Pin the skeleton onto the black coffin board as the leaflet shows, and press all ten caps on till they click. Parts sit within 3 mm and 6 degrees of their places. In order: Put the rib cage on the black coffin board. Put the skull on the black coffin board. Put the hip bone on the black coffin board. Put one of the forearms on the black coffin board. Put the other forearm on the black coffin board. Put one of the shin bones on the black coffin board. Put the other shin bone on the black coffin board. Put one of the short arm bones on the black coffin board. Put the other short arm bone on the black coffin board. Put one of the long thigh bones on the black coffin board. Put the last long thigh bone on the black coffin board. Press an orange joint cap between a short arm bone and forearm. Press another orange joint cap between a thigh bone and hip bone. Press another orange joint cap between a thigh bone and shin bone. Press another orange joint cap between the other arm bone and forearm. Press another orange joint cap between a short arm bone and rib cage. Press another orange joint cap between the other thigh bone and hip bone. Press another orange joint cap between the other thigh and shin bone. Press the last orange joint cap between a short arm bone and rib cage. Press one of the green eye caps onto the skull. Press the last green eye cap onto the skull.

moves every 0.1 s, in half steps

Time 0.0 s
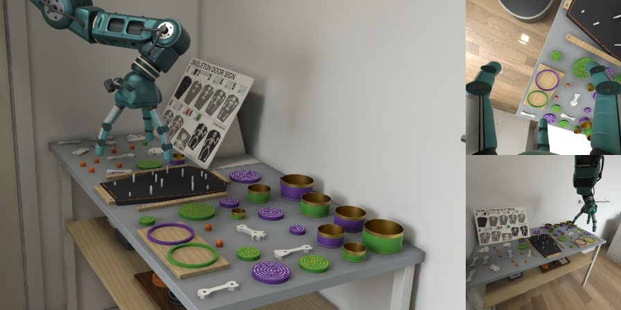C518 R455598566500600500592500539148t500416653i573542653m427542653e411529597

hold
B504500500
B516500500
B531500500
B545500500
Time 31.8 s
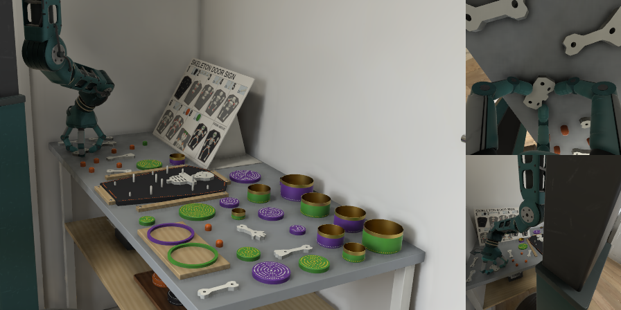C518 R389649705500600500594500465038t500473636i524514636m476514636e382562645

Ri496498500m504498500
Rt500499500i499499500m501499500
Rt500501499i496498498m503498498
R500502500t500502498
Rt500504499i496497498m504498498
hold
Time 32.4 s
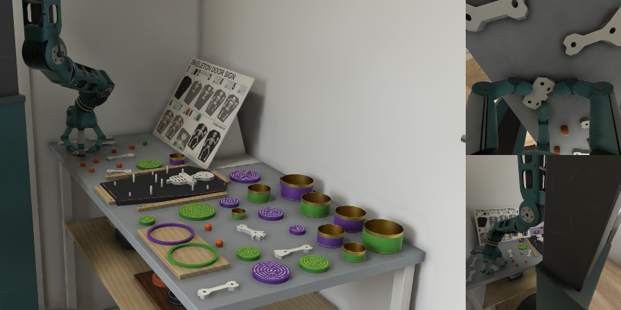C518 R389649705500600500594500465035t500473636i522513636m478513636e382562645

hold
R500490500
R504476498m503498499
R517454490500496500500t500503498i497498498
R536442479500490500500i497498498m502498499
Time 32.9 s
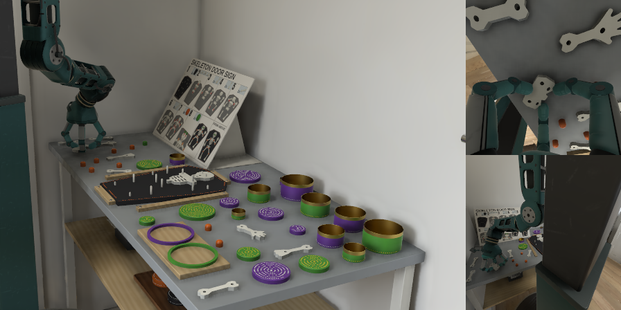C518 R390644705500600500594500466035t500473637i522513636m478513636e381562643

R563456462500482500500m502498499
R586478448500476500500m502498499
R601492439500472498500
R607498434500470496500
R602500429503470488500
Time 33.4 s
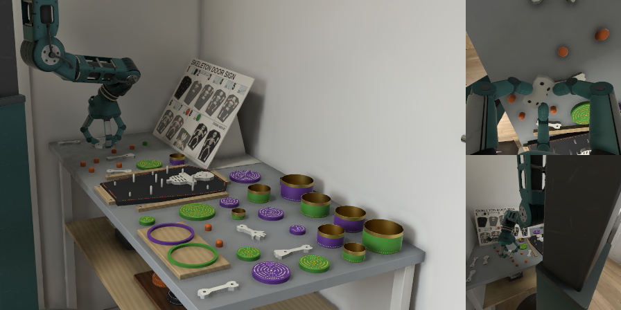C518 R412638691500600502599500487035t500473636i522513636m478512636e381562646

R598500425508470481500i498497499m502498499
R591500419506470475500i498497499m501498499
R587500418501470472500i498497499m501498499
R581502416494470476500i498497499m501498499
R577502415487470485500i498497499m501498499
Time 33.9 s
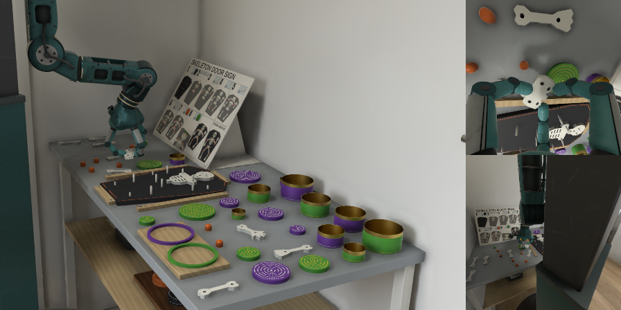C518 R436638671517598509598482512035t500473636i522513636m478512636e382562648

R574500413483470491500i498497498m501498499
R570500411482470496500i498497498m501498499
R566500408482470506500i498497498m501498499
R562500408485472515500i498497498m501498499
R555500417490474523500i498497498m501498499
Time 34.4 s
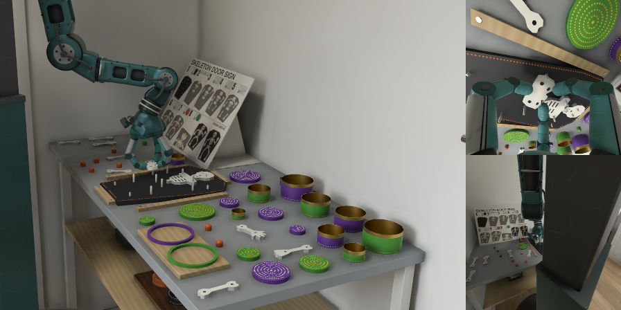C518 R453638648515599501591486540035t500473636i522513636m478512636e398560649

R544500432494478527500i498497499m501498500
R528498455498486520500i498497499m501498499
R514498477499494510500i498497499m501498499
R503502492498498504500i498497499m501498499
R500504498i498497499m501497499
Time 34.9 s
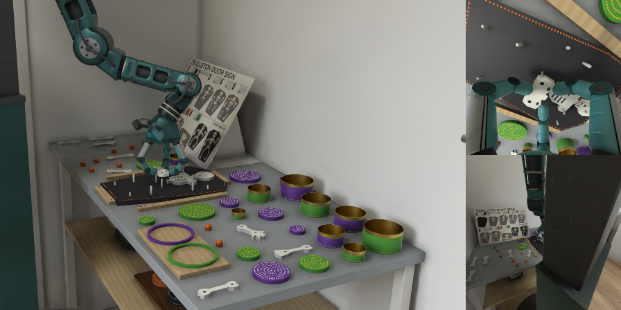C518 R459638637500600501587500550035t500473636i522513636m478513636e413556647

R500506502i498497498m501497499
Ri498497498m501497499
Ri498497498m501497499
Ri498497499m501497499
Ri498497499m501497499
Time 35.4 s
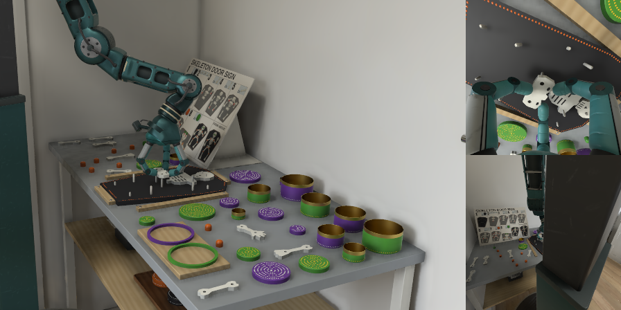C518 R460639638500600500587500550035t500473636i522513636m478513636e414556647

Ri498497499m501497499
Ri498497498m501497499
R500502500500498500500i498497498m501497499
R500506500i498497498m501497499
R500508500500498500500i498497499m501497499
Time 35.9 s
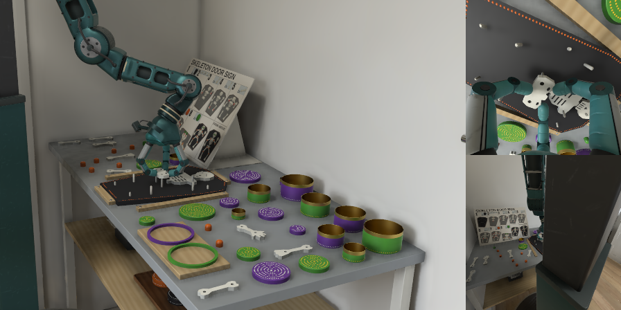C518 R459640638500600500586500550035t500473636i522513636m478513636e414556647

R500510500i498497499m501497499
R500512500i498497499m501497499
R500512500i498497498m501497499
R500512500i498497499m501497500
R500512500i498497498m501497499
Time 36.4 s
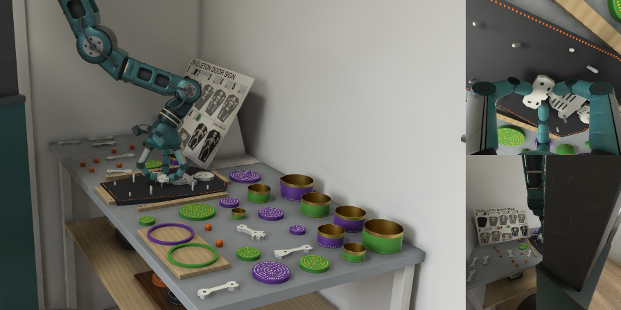C518 R459642638500600500586500551035t500473636i522513636m478512636e416555647

R500512500i498497499m501497499
R500512500i498497499m501497499
R500510500i498497499m500497499
R500510500i498497499m500497499
R500510500i498497499m501497499
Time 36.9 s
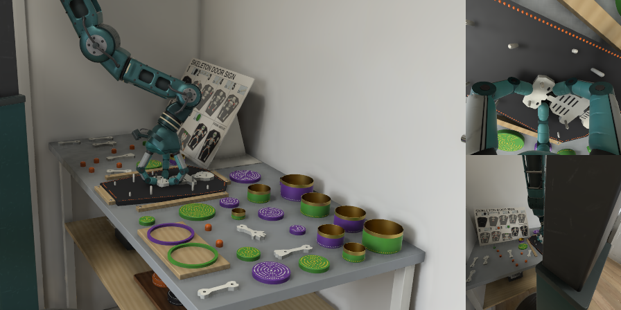C518 R459645638500600500586500551035t500473636i522513636m478512636e418554647

Ri498497498m501497499
Ri498497498m501497499
Ri498497498m501497499
Ri498497499m501497499
Rt500502499i499498499m500498499
Rt500501500i500499500m500499500
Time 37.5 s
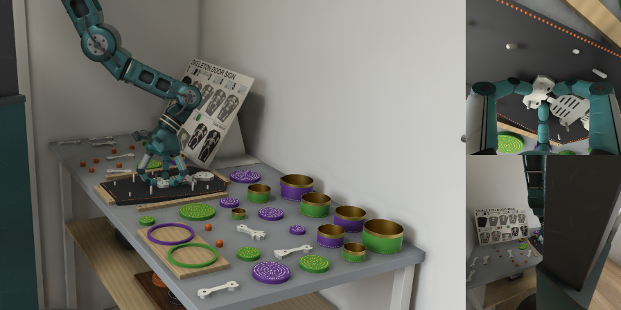C518 R459646638500600500586500551035t500473636i522513636m478512636e418554647

R500498500t500499500i501500500m499500500
Rt500498500i502501500m498501500
R500494500t500497500i502501500m498501500
R500484500i502501500m498501500
R497474506500504498500t500503500i499499500m501499500
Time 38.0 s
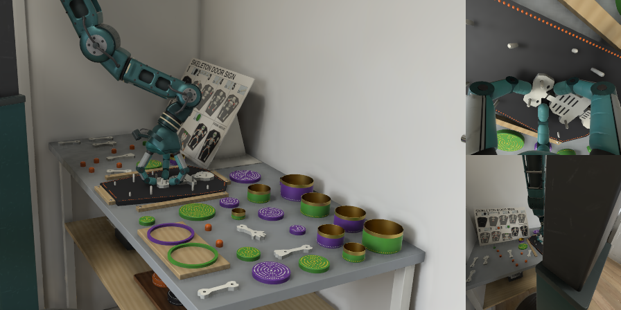C518 R460644638500600500586500551040t500470636i524514637m477514636e417555647

R488468519499510492500t500507498i493496497m507496497
R473470537501518486500t500501500i498499500m502499500
R455482558504530476500t500501500
R443494577508540473500t500504499i496497498m504498498
R434500588512546481500t500500501i501500501m499501501
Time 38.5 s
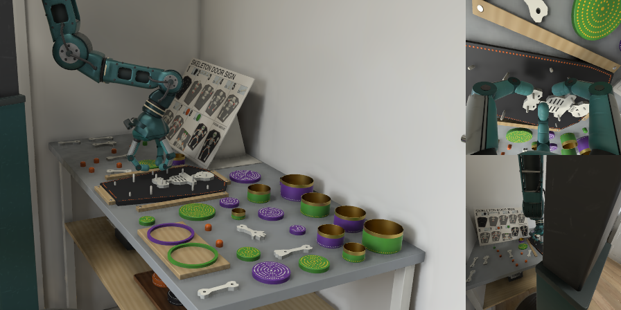C518 R452639649515599500594485532032t500474636i521512636m480512636e396561649

R436500592517546490500t500501501
R436500592518548502500t500499501
R438500594515548515500
R438502596508548525500
R440502596501548528500
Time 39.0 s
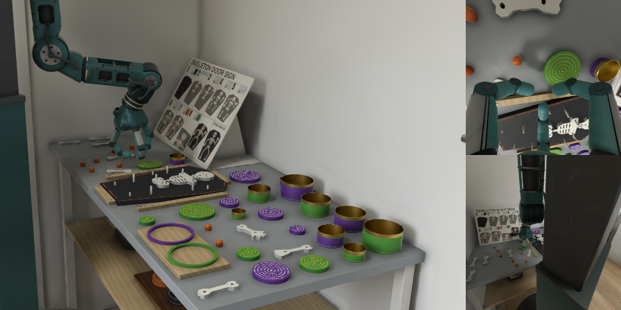C518 R435639673512599504599489489032t500475636i521512637m479512636e385562649

R440500596498550524500
R436500596497550516500
R434500596501550508500
R432500594502550502500
R432500594502550502500
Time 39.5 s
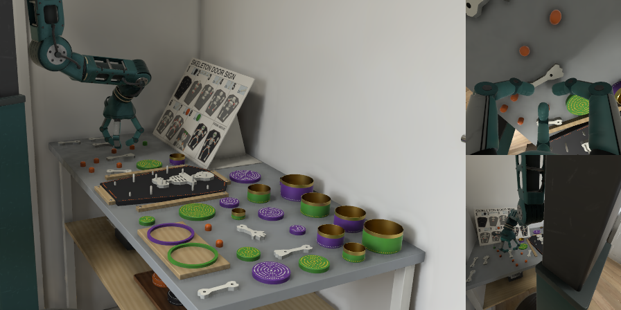C518 R418639697501600499585498447032t500475636i521512637m479512636e384562649

R434500594502550502500
R436502594504550502500
R440504590504548500500
R447508577504540500500
R457512560504530502500
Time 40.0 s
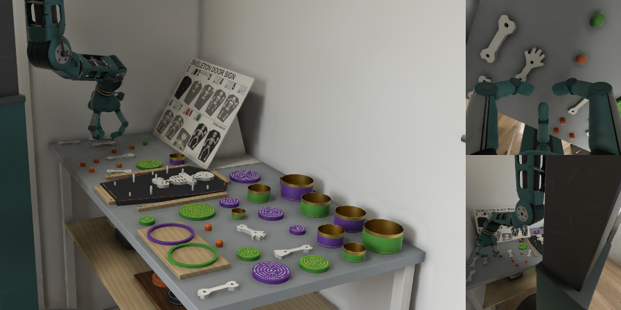C518 R402639720501600499557498418032t500475636i521512637m479512636e384562650

R475514536504520502500
R489514517502510500500
R497512506
R500508502
R500506500
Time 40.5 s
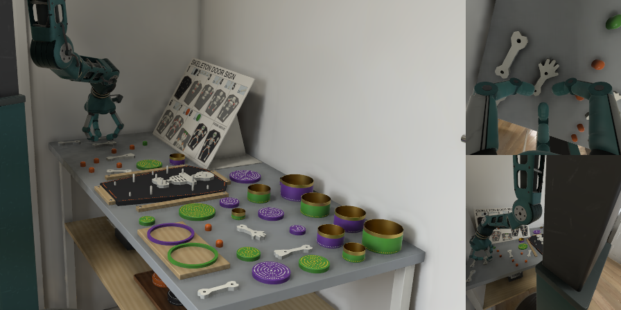C518 R399643725500600500549500413032t500475636i521512637m479512636e385562652

hold
hold
hold
R498512500500502500500
R498524498
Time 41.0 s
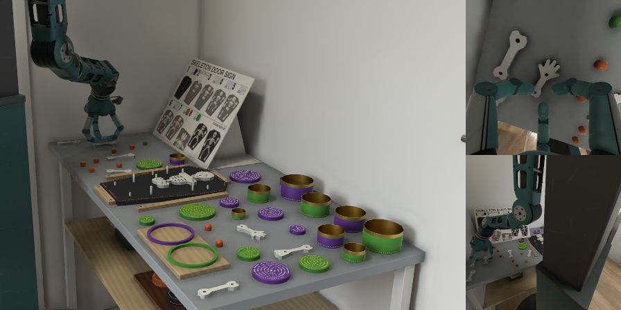C518 R399645725500600500548500412032t500475636i521512637m479512636e385562653

R498528498
R500524498
R500518498
R500510500
hold
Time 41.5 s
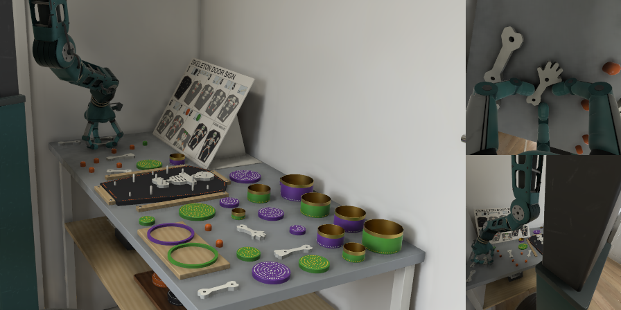C518 R399649725500600500548500412032t500475636i521512637m479512636e386561654

R500502500
Rt500504500i497499500m502499500
Rt500506500i496497500m504498500
hold
Rt500504500i496497500m504498500
Rt500498500i496498500m499500500
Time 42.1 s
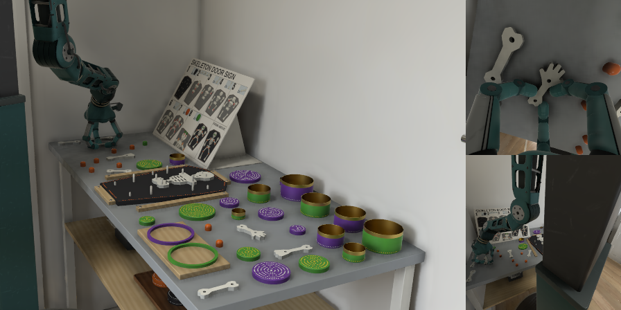C518 R399649725500600500548500412024t500480637i517510636m481511637e386561655

Ri496497500
Ri496497500
Ri496498500
Ri496498500
Ri496498500
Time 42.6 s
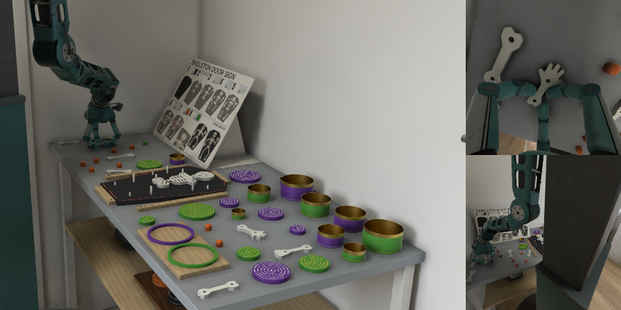C518 R399649725500600500548500412021t500478636i511507636m481511636e386561655

Ri496498500
Ri496498500
Ri496498500
Ri496498500
Rt500502500i499500500m501499500
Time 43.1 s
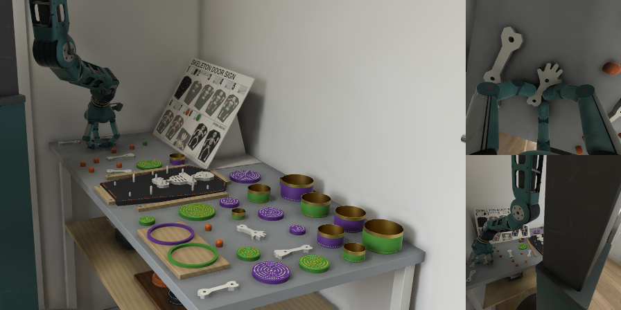C518 R399649725500600500548500412018t500478636i506504636m481511636e386561655

Rt500504499i498499498m504498498
hold
Rt500504499i498498498
Rm502499500
hold
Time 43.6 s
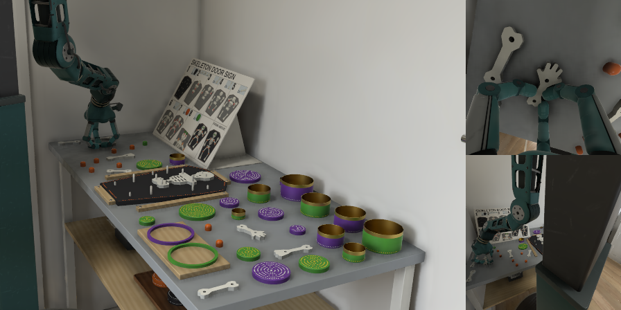C518 R398649725500600500548500412015t500479636i506504636m483510635e386561655

hold
R500490500
R502476498500498500500
R509454491500488500500
R518442480500474500500
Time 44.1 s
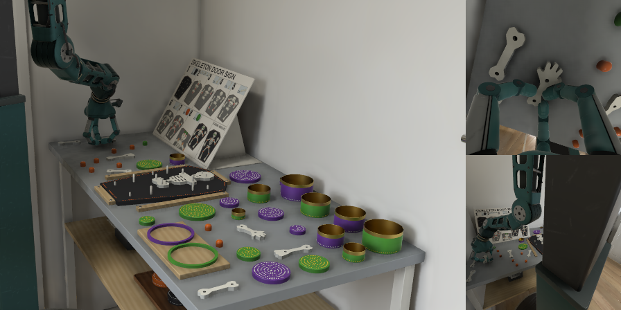C518 R399644724500600500551500414015t500479637i506504636m483510636e385562652

R531452465500454500500
R542476452498438500500
R549492443498426500500
R555498441498420500500
R557502437500416500500
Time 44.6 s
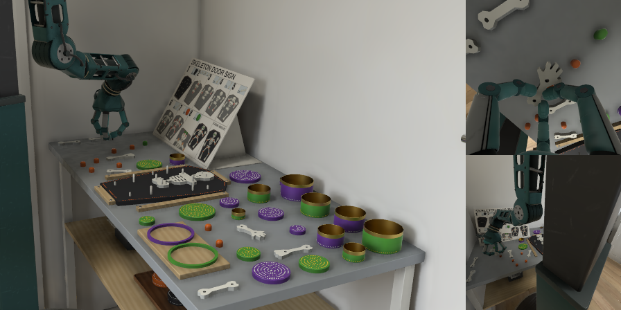C518 R410638712501600500589500454015t500479637i506504636m483510636e387561653

R555502437500416498500t500504498i498497498m501499499
R553500437505416490500i498497498
R552500435511416483500i498497498
R552500433510418475500i498497498
R552500433505418469500i498497498
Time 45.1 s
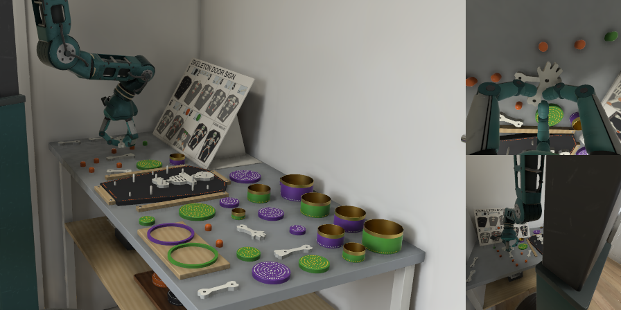C518 R424638695509599510596489526015t500479637i506504636m483510636e388561652

R553500437496418474500i498497498
R555502439484418481500i498497498
R557502439475418494500i498497498m500499500
R559502438472418507500i498497498
R559500440473418514500i498497498
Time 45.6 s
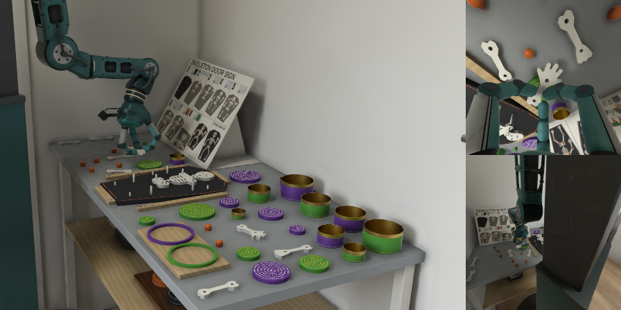C518 R438638679511599508552487584015t500479637i506504636m483510636e389561652

R559500438479416516500i498497498
R557500437487416511500i498497498
R553500437492418505500i498497498
R545500446496428500500i498497498
R536498455496442498500i498497498
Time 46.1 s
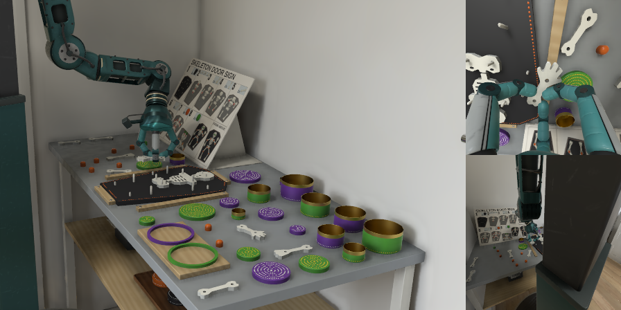C518 R452638663499600501485499599015t500479637i506504636m483510636e393561653

R526500472498462496500i498497498
R515502487500480498500i498497498
R506504495500492498500i498497498
R502506498i498497498m500499500
Ri498497498
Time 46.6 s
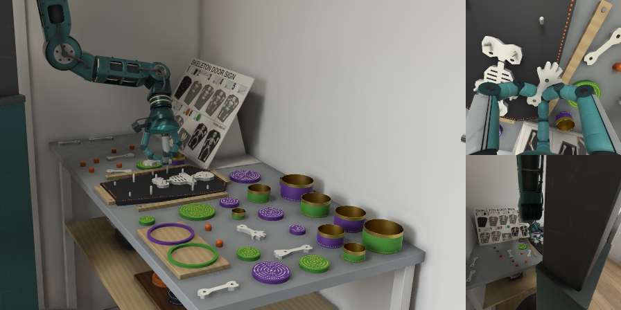C518 R455638659500600500467500594015t500479637i506504636m483510636e391561651

R500502500i498497498
Ri498497498
Ri498497498
Ri498497498
Ri498497498
Ri498497498m500499500
R500502500i498497498m500499500
R498506500i498497498m500499500
R498508502i498497498m500499500
